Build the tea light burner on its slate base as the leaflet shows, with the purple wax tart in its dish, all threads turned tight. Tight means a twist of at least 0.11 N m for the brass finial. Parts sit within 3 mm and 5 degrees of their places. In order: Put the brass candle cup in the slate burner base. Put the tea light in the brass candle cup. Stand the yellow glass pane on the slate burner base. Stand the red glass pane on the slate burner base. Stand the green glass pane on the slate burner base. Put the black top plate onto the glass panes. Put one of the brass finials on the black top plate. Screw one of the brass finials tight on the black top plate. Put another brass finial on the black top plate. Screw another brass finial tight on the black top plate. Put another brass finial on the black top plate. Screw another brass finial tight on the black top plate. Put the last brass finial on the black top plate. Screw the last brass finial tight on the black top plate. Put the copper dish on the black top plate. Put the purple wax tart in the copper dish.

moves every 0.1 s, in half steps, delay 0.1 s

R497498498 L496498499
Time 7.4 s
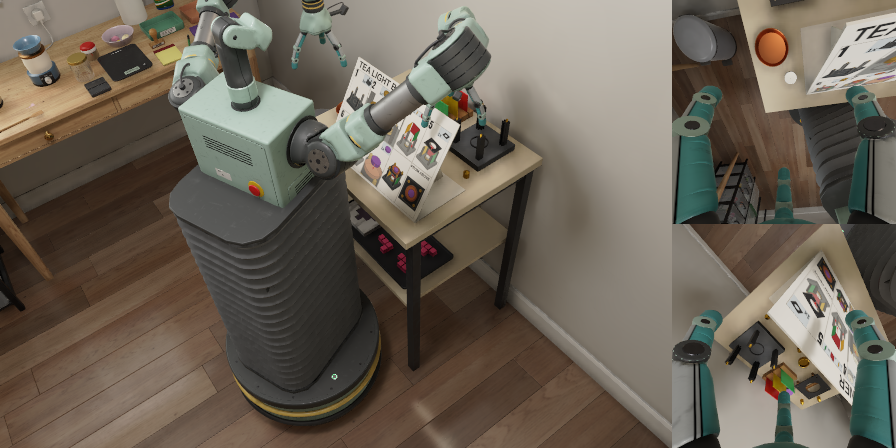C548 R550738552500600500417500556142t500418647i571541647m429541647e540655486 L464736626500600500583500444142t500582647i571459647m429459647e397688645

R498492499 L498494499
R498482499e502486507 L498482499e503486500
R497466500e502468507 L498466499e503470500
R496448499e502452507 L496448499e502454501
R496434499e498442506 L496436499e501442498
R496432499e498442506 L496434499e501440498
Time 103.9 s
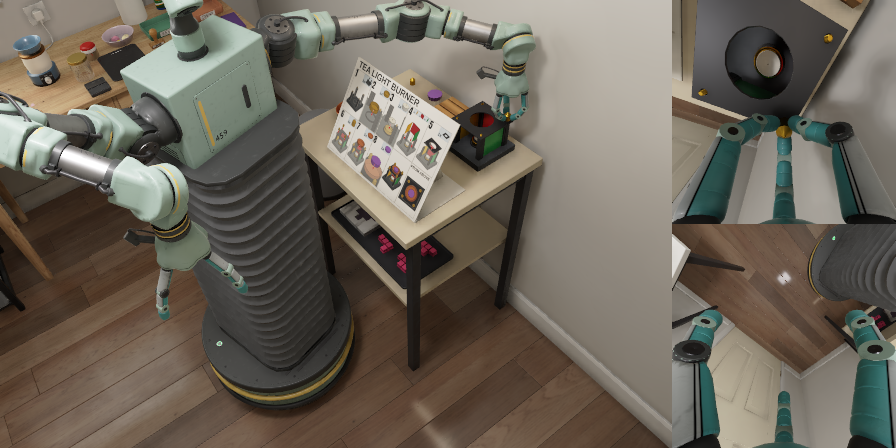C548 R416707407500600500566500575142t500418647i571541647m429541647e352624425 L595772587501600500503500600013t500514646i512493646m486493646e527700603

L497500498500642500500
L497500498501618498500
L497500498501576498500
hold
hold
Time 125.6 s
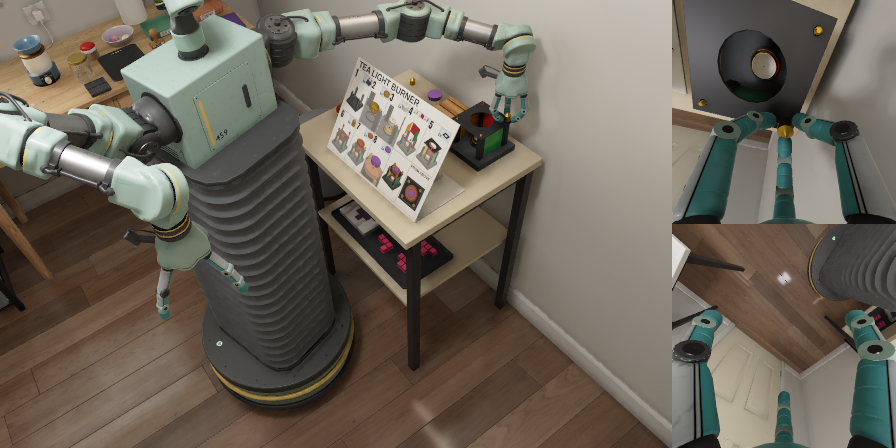C548 R416707407500600500566500575142t500418647i571541647m429541647e352624425 L595773586500600500507500600024t500520647i517490647m482491646e527700603

L496498500500360500500
L496496500500360500500
L496496500500360500500
L496496500500360500500
L496496500500368500500
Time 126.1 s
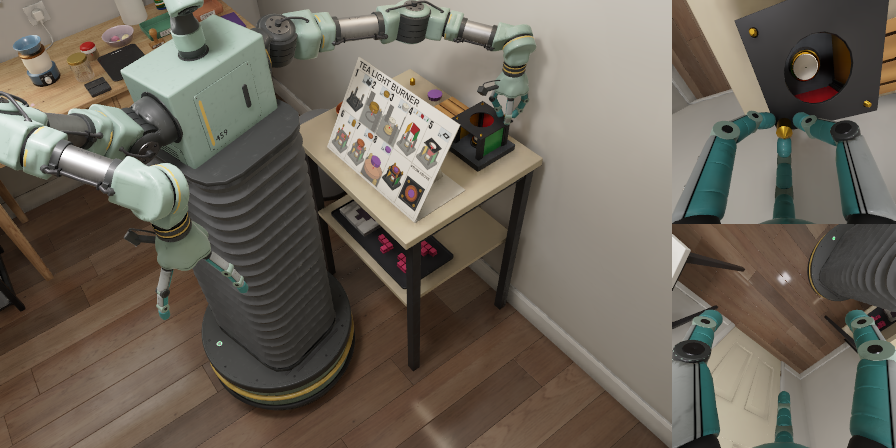C548 R416707407500600500566500575142t500418647i571541647m429541647e352624425 L595773586500600500425500567025t500521647i518490647m482490646e527701603

L496496500498406499500
L497496501498448499500
hold
hold
hold
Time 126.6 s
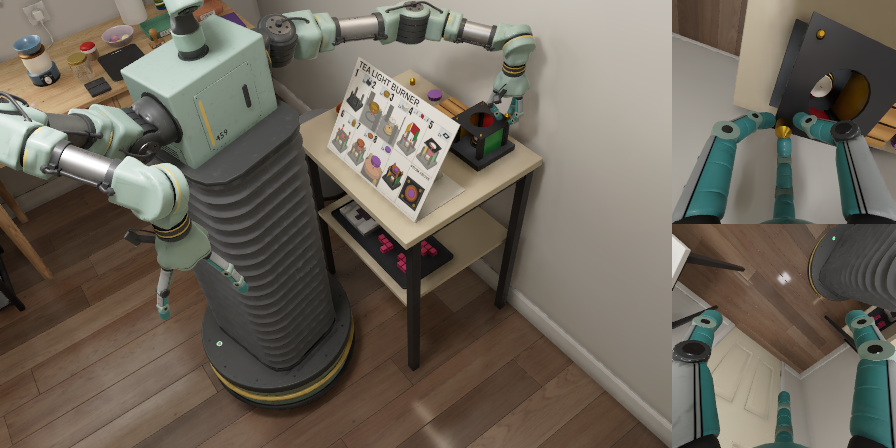C548 R416707407500600500566500575142t500418647i571541647m429541647e352624425 L595773586501600499401501511025t500521647i518490647m482490646e527702603

hold
Lt500494500i495502500m504502500
hold
Lt500494500i495503500m504502500
Lt500494500i495503500m502501500
Lt500496498i496503498m504502498
Lt500492495i490506493m510506494
Lt500491494i488507492m513507493
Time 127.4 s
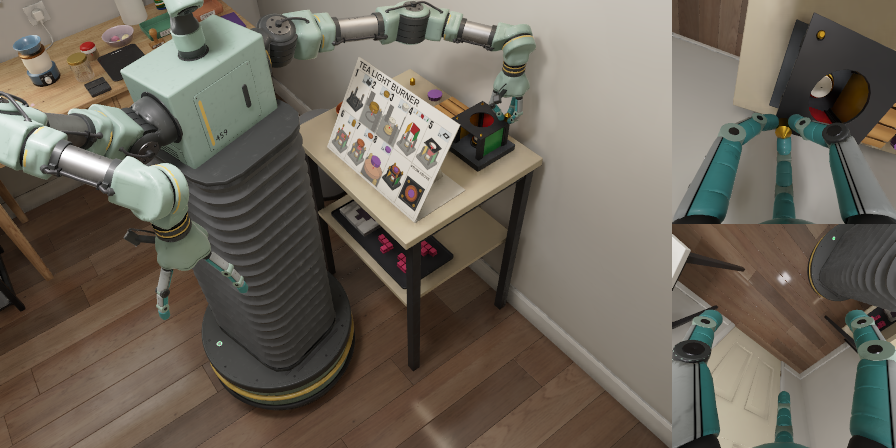C548 R416707407500600500566500575142t500418647i571541647m429541647e352624425 L595773586501600499401501511016t500514648i513492648m485491647e527702603

Lm511507494
L496494500500524500500
L496494500500568500500
L496494500501608498500t500491496m512506494
L496494500501630498500
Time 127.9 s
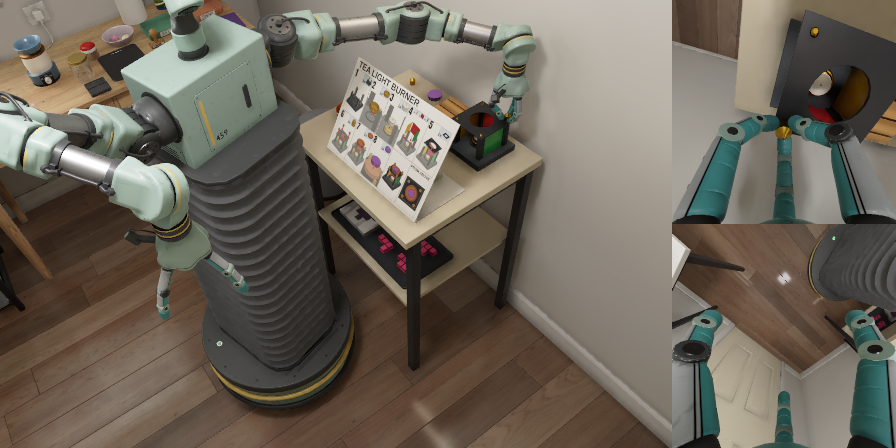C548 R416707407500600500566500575142t500418647i571541647m429541647e352624425 L595773586500600499403500524014t500514646i512492646m486493646e527702603

L496494500501638498500t500490495i488508493m513506493
L497494498501640498500t500488494i486509492m515507492
L497494498501640498500t500487494i485509491m516508491
L497494498500640500500
L497494498500642500500
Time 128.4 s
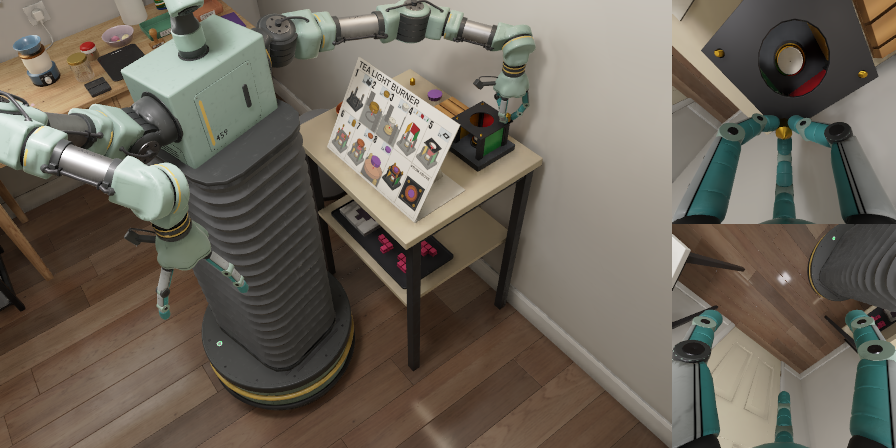C548 R416707407500600500566500575142t500418647i571541647m429541647e352624425 L595773587501600500455501589014t500514646i512493646m486493646e527701603

L497494498501642498500
L497494498501642498500
L495494497501642498500
L495494497500616500500
L495494497500574500500
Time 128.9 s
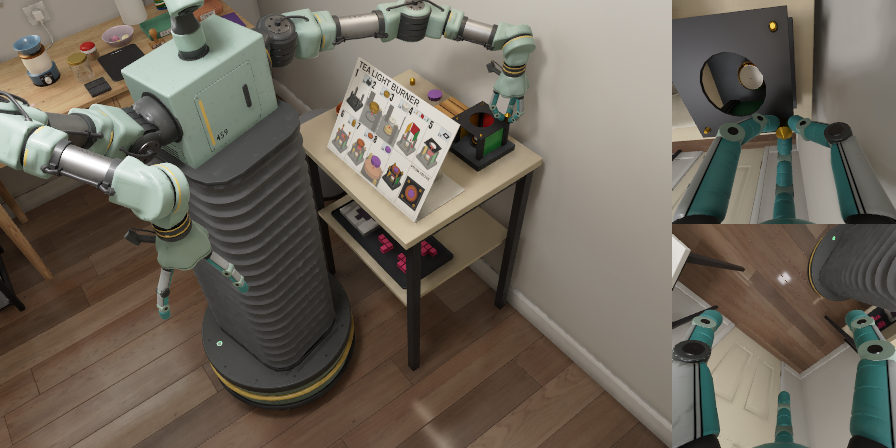C548 R416707407500600500566500575142t500418647i571541647m429541647e352624425 L595773587501600500552500586014t500514646i512493646m486493646e527700603

hold
hold
hold
hold
L495494497500498500500t500490495i489507494m513505494
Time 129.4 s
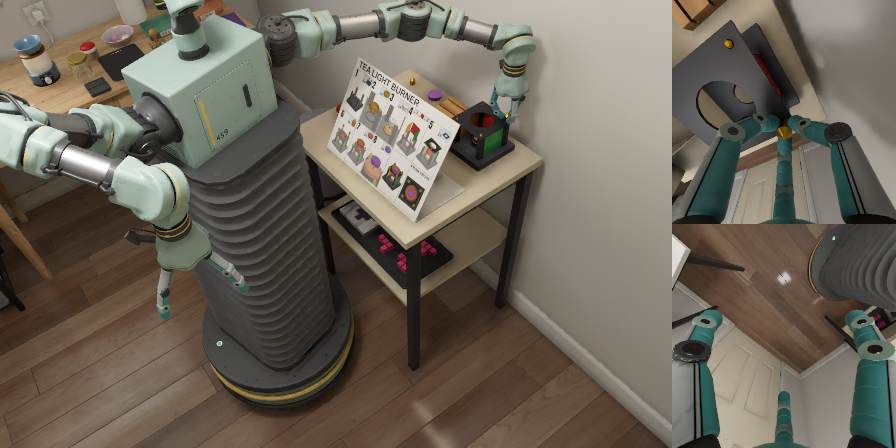C548 R416707407500600500566500575142t500418647i571541647m429541647e352624425 L595773587500600500583500556014t500514647i512493646m486493646e527699603

L495494497500496500500t500497498i496502498m504502498
Lt500501500i501500500m499500500
L495494497500488500500t500502500i502499500m498499500
L495496497500452500500t500502500i502498500m497498500
L496496500500410500500t500503500i502498500m497498500
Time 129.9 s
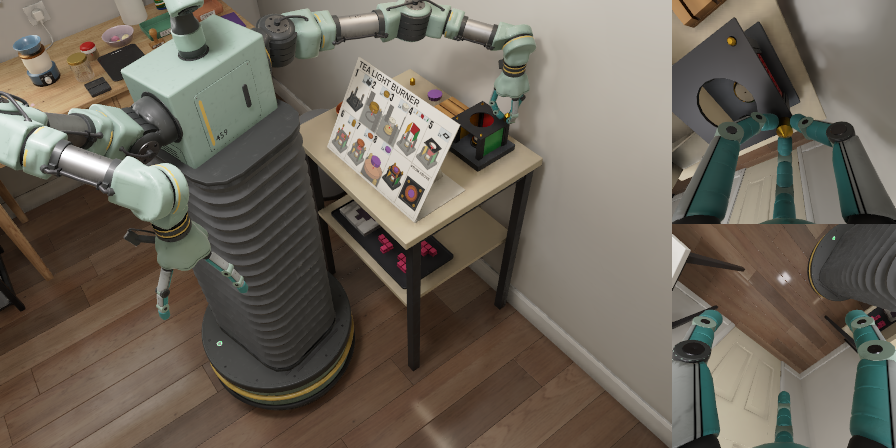C548 R416707407500600500566500575142t500418647i571541647m429541647e352624425 L595773586500600500580500560018t500517647i515492647m484492646e527699603

L496498500500378500500m499499500
L497496501500366500500t500501499
L496496502500362500500t500501500i501499500
L497496501500360500500t500501500i501499500m500499500
L495498501500360500500i501499500
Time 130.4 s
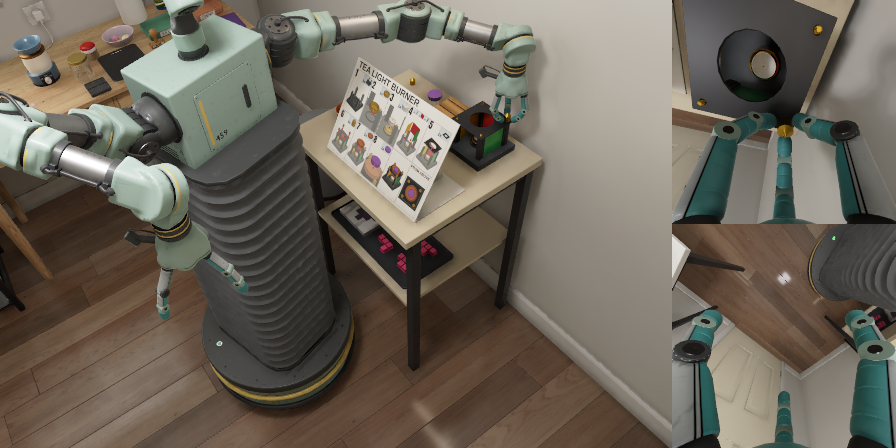C548 R416707407500600500566500575142t500418647i571541647m429541647e352624425 L595773586500600500516500599023t500520647i516491647m483491646e527700603

L496496500498360499500
L496496500498360499500i501500500
L497496501498360499500
L497496501499360502500
L496496500499368502500
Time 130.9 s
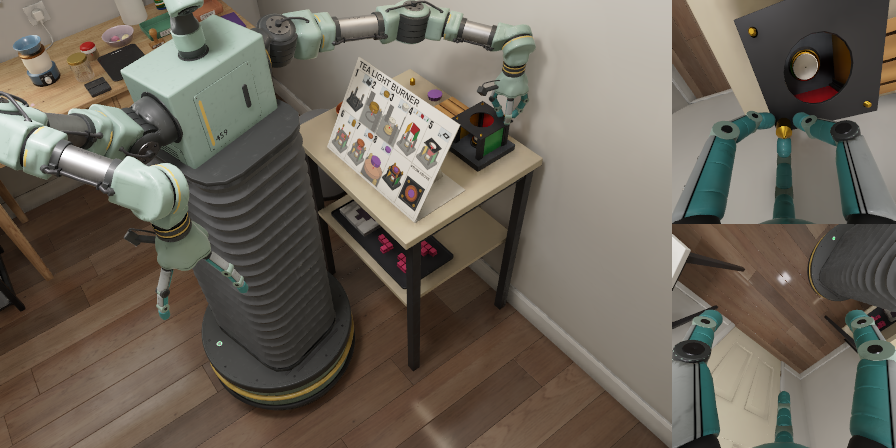C548 R416707407500600500566500575142t500418647i571541647m429541647e352624425 L595773586501600500425501567025t500521647i518490647m483490646e527702603

L496496500500406500500
L496498500500448500500
hold
hold
hold
